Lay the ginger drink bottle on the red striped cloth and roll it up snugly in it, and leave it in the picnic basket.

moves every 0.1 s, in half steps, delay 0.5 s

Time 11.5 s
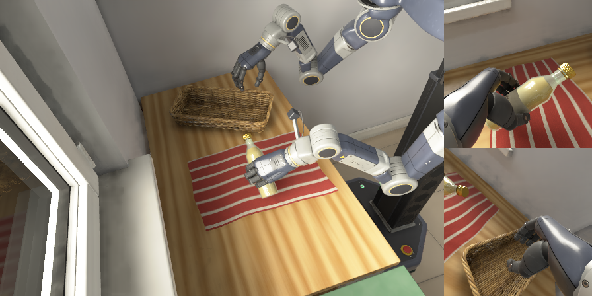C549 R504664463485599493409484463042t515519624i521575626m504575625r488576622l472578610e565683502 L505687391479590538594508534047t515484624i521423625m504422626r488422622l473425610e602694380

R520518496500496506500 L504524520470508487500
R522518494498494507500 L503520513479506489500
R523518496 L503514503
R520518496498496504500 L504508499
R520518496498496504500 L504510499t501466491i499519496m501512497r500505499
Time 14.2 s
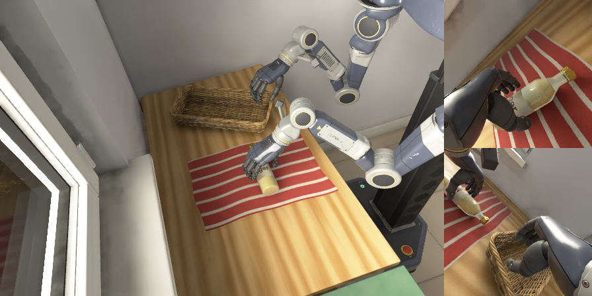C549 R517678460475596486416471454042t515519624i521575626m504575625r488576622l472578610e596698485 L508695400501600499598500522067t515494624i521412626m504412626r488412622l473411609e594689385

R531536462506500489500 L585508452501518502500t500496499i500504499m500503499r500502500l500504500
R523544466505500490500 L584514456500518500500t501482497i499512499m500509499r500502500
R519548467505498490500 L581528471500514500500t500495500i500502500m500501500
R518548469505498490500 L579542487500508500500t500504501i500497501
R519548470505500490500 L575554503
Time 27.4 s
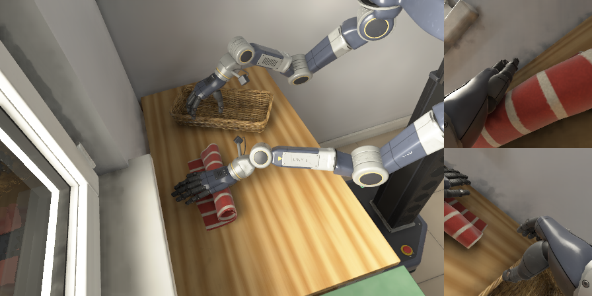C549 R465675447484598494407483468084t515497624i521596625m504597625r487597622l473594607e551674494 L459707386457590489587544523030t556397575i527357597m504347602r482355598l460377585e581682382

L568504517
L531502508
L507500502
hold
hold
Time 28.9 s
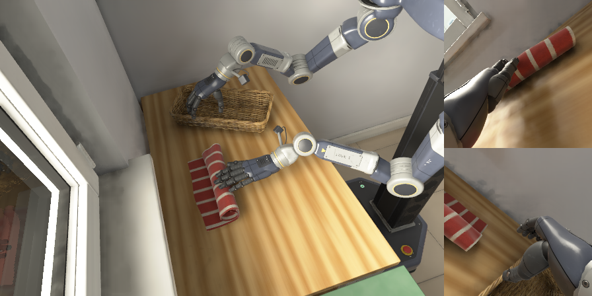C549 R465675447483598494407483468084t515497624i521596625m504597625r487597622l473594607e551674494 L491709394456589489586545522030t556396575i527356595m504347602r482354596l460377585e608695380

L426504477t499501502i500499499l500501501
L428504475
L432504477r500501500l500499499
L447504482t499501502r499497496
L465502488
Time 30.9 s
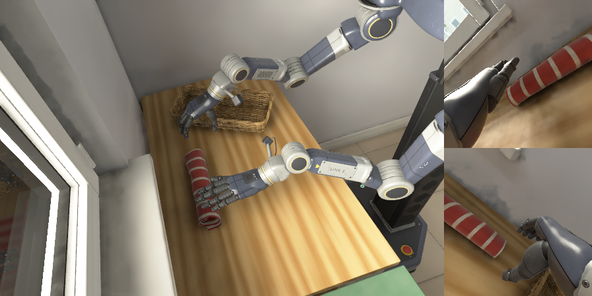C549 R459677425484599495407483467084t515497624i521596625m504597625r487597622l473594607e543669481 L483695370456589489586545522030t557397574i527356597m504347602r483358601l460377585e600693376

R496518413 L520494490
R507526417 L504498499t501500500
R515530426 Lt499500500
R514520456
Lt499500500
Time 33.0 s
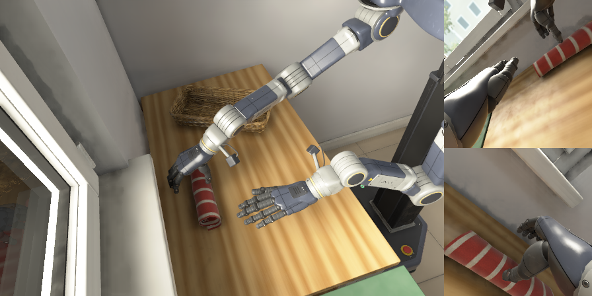C549 R454685381483598494407483467084t515497624i521596625m504597625r487597622l473594607e539653451 L509690354457589489587545522030t555396574i527356597m504347602r483358601l460377585e619698373

R502524499t500505501i500497501m500498500 Lr500497496
Rt500498500i500501500m500498500
hold
Rt500501499i500498499m500496500r500497500l501497501
Rt500510500i500489500m500488500r500489500l501490502
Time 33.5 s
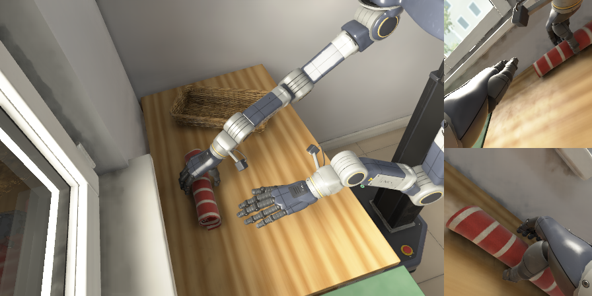C549 R459699387483598495406483469081t515499624i521594625m504596625r488596622l472595607e542664457 L509690354457589489587545522030t555396574i527356597m504347602r482358601l460377585e619698373

Rt500511500i500488500m500488500
Rt500511500i500487500m500488500r500489500l500487501
Rt500510500i500488500m500488500r500488500l500488500
Rt500510500i500488500m500488500r500488500l500488500
Rt500498500i500499500m500491500l500494500
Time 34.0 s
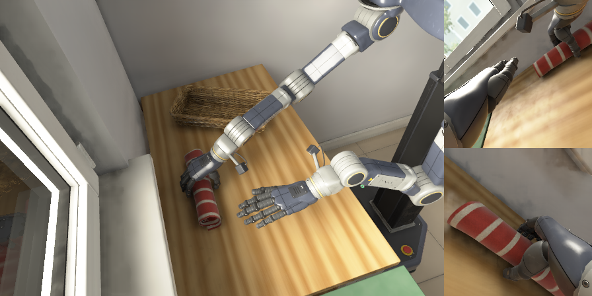C549 R459701386483598495406483469074t515502625i521592625m504592625r488593622l472593608e543665457 L509689354457589489587545522030t555396574i527356597m504347602r483358601l460377585e619698373

Rt501515498i500493498m500497498r500497499l500501500
R504500502t502532494i499485497m501494497l500502500
Rt503544488i499479495m501490496
R503496500t503543488i499478496r500497500l500499500
R503484500t503542488i500477496m500487497r500495500l500498500
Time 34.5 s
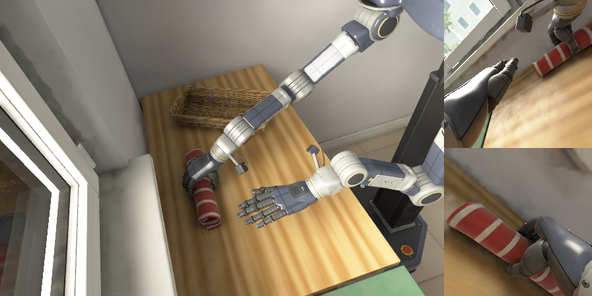C549 R458701386483598495406483469053t515509625i521579626m504576626r487575622l473574609e543664457 L509690354457589489587545522030t555396574i527356597m504347602r483358601l460377585e619698373

R503466500t503542488r501494499l500497500e490486504
R507440502t503543488i500475495m500485497l500497500
R515426505t502543487m501484496r501493498l500497500
R514442504t502544487i499474494l500497500
R507474502r500494499l500497500
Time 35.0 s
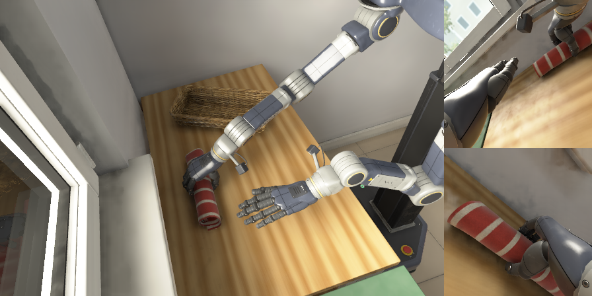C549 R459701387484599495406483469051t516512624i521580625m504578625r487576622l472575609e543665457 L509690354457589489587545522030t555396574i527356597m504347602r483358601l460377585e619698373

hold
hold
hold
hold
hold
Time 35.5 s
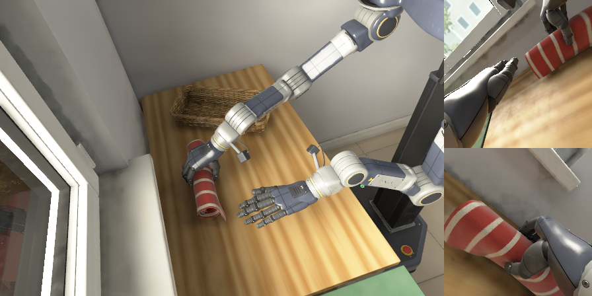C549 R461689387483598495406483469051t517512625i520579625m504577626r488575622l472573609e541662459 L509689354457589489587545522030t555396574i527356597m504347602r483358601l460377585e619698373

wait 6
R509468535500488500500
R517442568500476500500
R520432586500472500500r500494499
R521438585500470500500
R520450586500468500500e501504568
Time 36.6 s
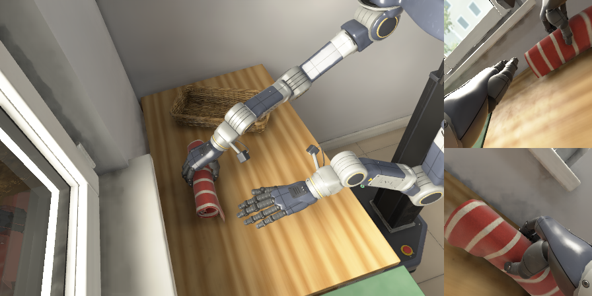C549 R460689387484598495406483469051t517512625i520579625m504577626r487575622l472572609e541662459 L509690354457589489587545522030t555396574i527356597m504347602r483358601l460377585e619698373

R520462586502466499500e504504568
R520474589502466499500e509508562
R521484591499466498500e513510558
R522492592499464498500e516506555
R522494592502464499500
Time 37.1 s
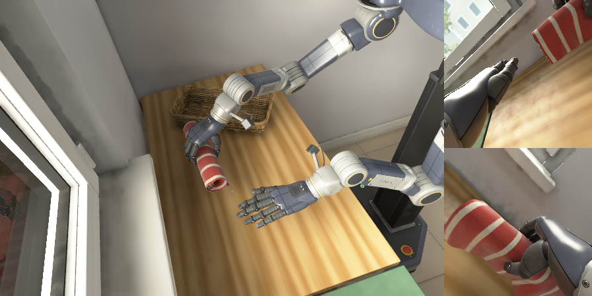C549 R464677403484598492414482452051t518512625i520579625m504576626r487574622l472572609e541666473 L509689354457589489587545522030t555396574i527356597m504347602r483358601l460377585e619698373

R521494593502464499500
R519496592502464499500
R521496591500466500500
R521496591500466500500
R521498591502466499500
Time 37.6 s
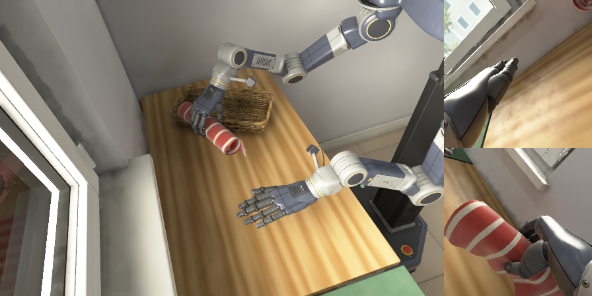C549 R469672427488598487434482427051t518512625i520579625m504576626r487574622l472572609e545669490 L509689354457589489587545522030t555396574i527356597m504347602r483358601l460377585e619698373

R520502586502466499500
R519512576500470500500
R517516565500476500500
R512510538502484499500
Lr500501500
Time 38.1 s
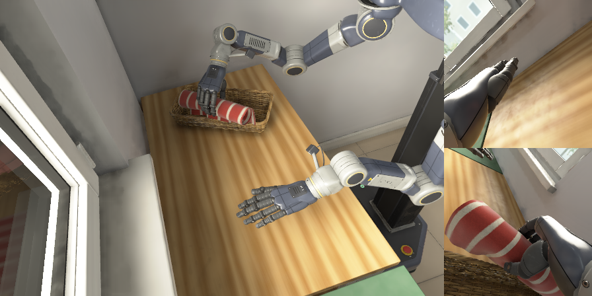C549 R475672452493598484461482410051t518511625i520579625m504576626r487574622l472572609e548668501 L509690354457589489587545522030t555396574i527356597m504347602r483358601l460377585e619698373

Rt501545486 Lr500497496
hold
hold
hold
hold
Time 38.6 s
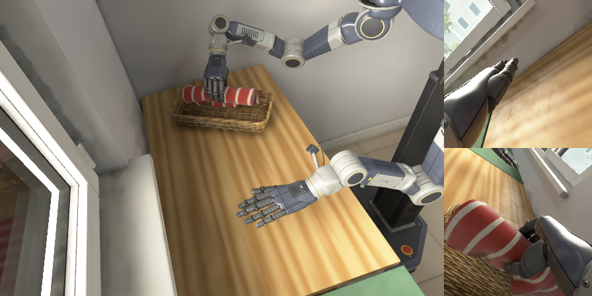C549 R479676471497598482484482403051t518511625i520579625m504576626r487574622l472571609e549664507 L509690354457589489587545522030t555396574i527356597m504347602r483358601l460377585e619698373

R505494496
hold
R503494497
hold
hold
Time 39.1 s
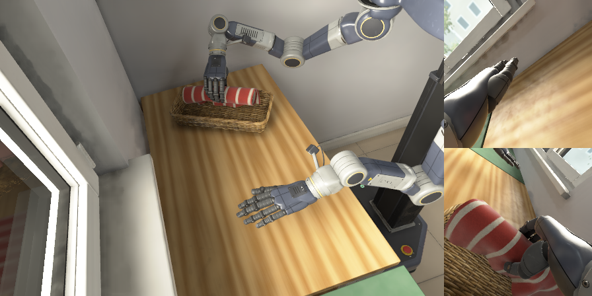C549 R479676470498599483485483403051t518511625i520579625m504576626r487574622l472571609e548664507 L509690354457589489587545522030t555396574i527356597m504347602r483358601l460377585e619698373

hold
hold
hold
hold
hold
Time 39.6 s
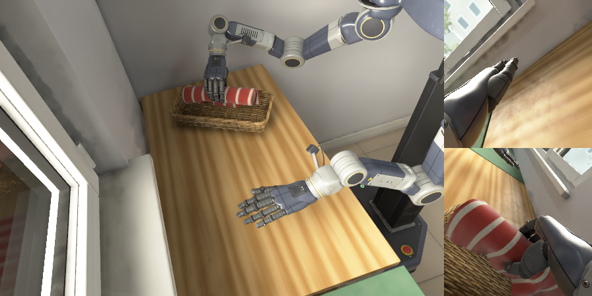C549 R479676470498599483485483403051t518511625i520579625m504576626r487574622l472571609e548664507 L509690354457589489587545522030t555396574i527356597m504347602r483358601l460377585e619698373

hold
hold
hold
hold
hold
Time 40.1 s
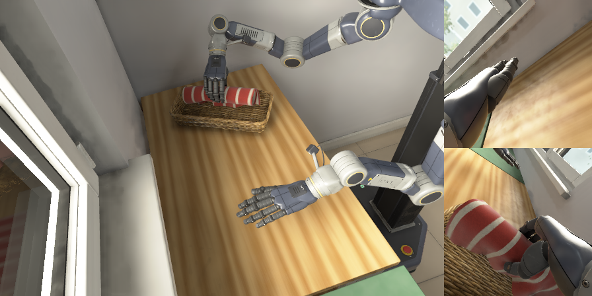C549 R479676470498599483485483403051t518511625i520579625m504576626r487574622l472571609e548664507 L509690354457589489587545522030t555396574i527356597m504347602r483358601l460377585e619698373

hold
Lr500501500
R503500497 Lr499497496
R502520490
R500540484e509516495
R499546487e510516496
R500540494e510514496 Lr500497496
R505532503501500502500
R508526512506500500500
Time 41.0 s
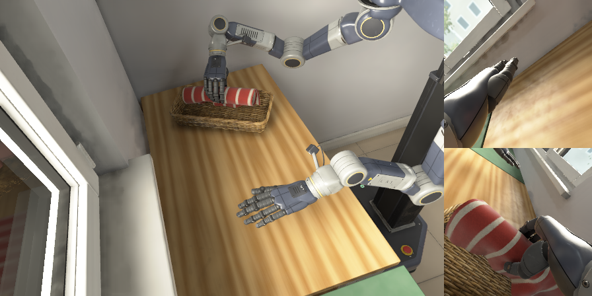C549 R479677470498599483484483403051t518511625i520579625m504576626r487574622l472571609e548664507 L509690354457589489587545522030t555396574i527356597m504347602r483359603l460377585e619698373

R510522520510500499500
R512520526513500497500
R512518529514500495500
R511516530517500495500m501484496
R510514523520500496500
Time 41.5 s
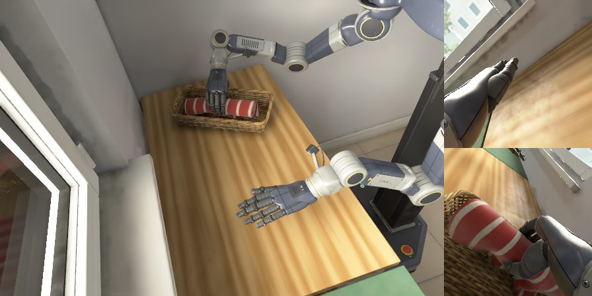C549 R478689469498599484485483403051t518511625i520579625m504576626r487574622l472571609e551669506 L509690354457589489587545522030t555396574i527356597m504347602r483358601l460377585e619698373

R509510516517500495500
R506506510511500498500
R504506505506500498500t501544487m501485496
R503504500t500531494i501483498m500492498r501500499l500504501
R504502499t498509499i501499500m500504499r501509500l500513501
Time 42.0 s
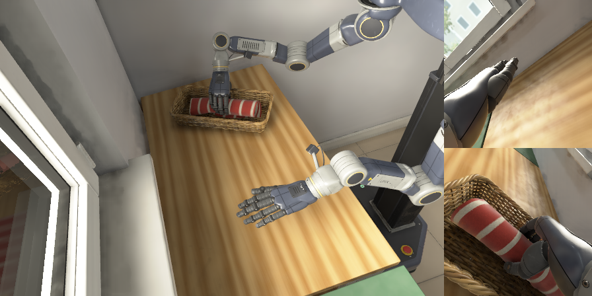C549 R481696477502600497484497401051t518512625i520579625m504576626r487574622l472571609e553669508 L509690354457589489587545522030t555396574i527356597m504347602r483358601l460377585e619698373

R504498499501500502500t497495500i501508500m500511500r500514500l501515500
Rt497493500i501508500m500511500r500513500l500514498
Rt498491500i501507500m500509500 L502500499
R502500499t499495500i500503500m500503500r500502500l500503499
Rt500499500
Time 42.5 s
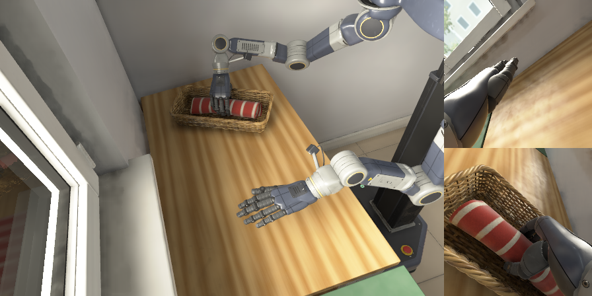C549 R481699479504600504484505401052t518512625i520580626m504577626r487575622l472574610e552669508 L509689354457589489587545522030t555396574i527356597m504347602r483358601l460377585e619698373

Ri500499500m500499500
R502486499
R503466497t500501500
R504438499t500501500
R503414500t500499500i500502500m500502500r500502500l500501500
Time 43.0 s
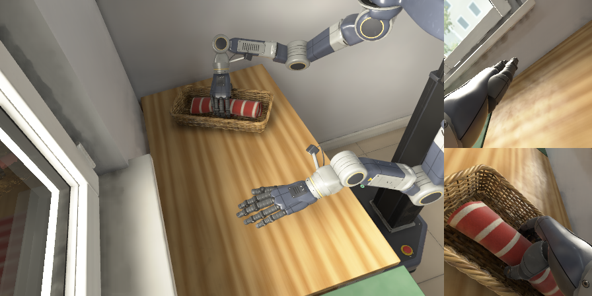C549 R482699479504600505484505401070t515504625i521589626m504589626r488589622l473590609e553669508 L509690354457589489587545522030t555396574i527356597m504347602r483358601l460377585e619698373

R511402501t500495500i500506500m500506500r500506500l500505498
R524402503e486462520
R539408508e499458541
R552414513e512456556
R543440510l499504499e513466545
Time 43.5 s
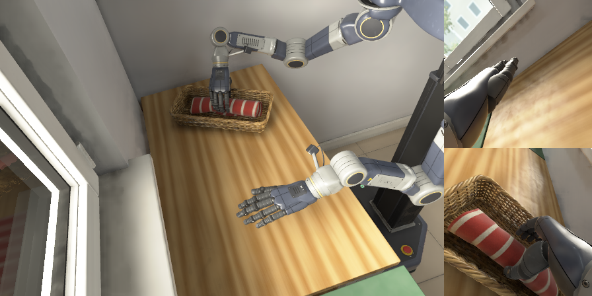C549 R482690479503600504484505401069t515505625i521588626m504588626r487589622l473590609e551667509 L509690354457589489587545522030t555396574i527356597m504347602r483358601l460377585e619698373

R522474504e507484520
R504494499
hold
hold
hold
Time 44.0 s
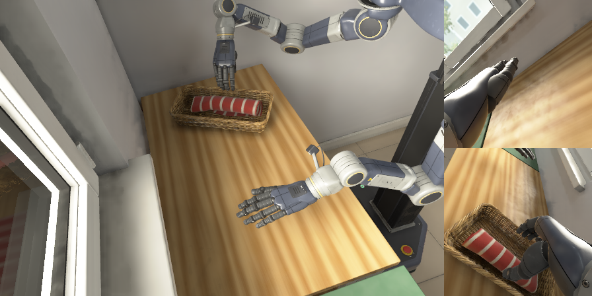C549 R490665481503600505484505401079t515500625i521594626m504594626r487595622l474592608e550656518 L509690354457589489587545522030t555396574i527356597m504347602r483358601l460377585e619698373

hold
hold
hold
hold
hold
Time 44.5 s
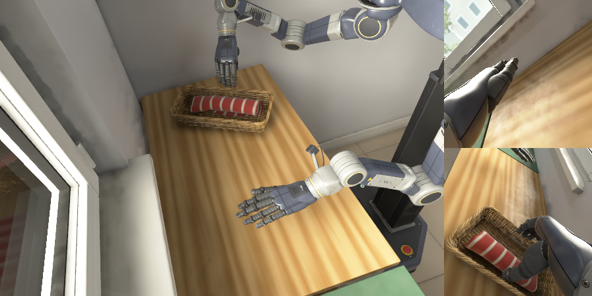C549 R491664481504600505484505401079t515500625i521594626m504594626r487595622l473596607e551654520 L509690354457589489587545522030t555396574i527356597m504347602r483358601l460377585e619698373

hold
hold
hold
hold
hold
